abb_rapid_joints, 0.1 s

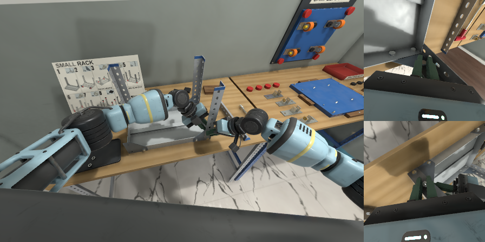R joints 67 40 -65 102 68 -55 43, 514 -95 76, 28 56 -78, -25 83 51, 12. L joints 85 10 -83 62 102 -55 -127, 544 -81 79, -5 -65 -75, 24 -74 63, 12. Torso joints 478. Base. Head 5 49. Camera 142 6 576, 66 5 -75, 8 -100 0
T_ROB_R: MoveAbsJ [67.4,40.2,-65.2,101.6,68.2,-54.7,42.6], vmax, fine, tool0;
T_ROB_R: g_MoveTo 12.1;
T_ROB_L: MoveAbsJ [85.5,9.8,-82.7,62.3,102.3,-55.3,-127.1], vmax, fine, tool0;
T_ROB_L: g_MoveTo 11.8;
Set_torso [477.5];
Set_base [0.0,0.0,0.0];
Set_head [4.6,48.7];

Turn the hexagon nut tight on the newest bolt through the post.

T_ROB_R: MoveAbsJ [64.0,41.7,-62.3,99.0,79.7,-48.1,35.2], vmax, fine, tool0;
T_ROB_R: g_MoveTo 0.1;
T_ROB_L: MoveAbsJ [85.8,10.0,-82.6,62.6,102.4,-55.6,-127.0], vmax, fine, tool0;
T_ROB_L: g_MoveTo 0.0;
Set_torso [476.7];
Set_base [0.1,-0.1,0.0];
Set_head [4.7,48.7];
